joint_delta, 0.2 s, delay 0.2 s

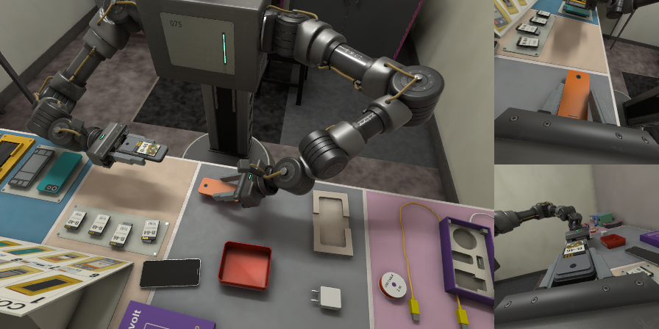R joints 47 34 -40 111 -41 18 -116, 497 -20 126, 2 100 1, 100 -2 0, 47. L joints 100 55 -113 110 -25 30 -112, 498 170 39, -1 -83 -56, -100 2 0, 47. Torso joints 553. Base. Camera 864 323 670, -58 -14 -80, -24 97 1

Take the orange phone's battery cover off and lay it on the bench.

R500500500500500500500492 L466498495492518488480511 B500500500
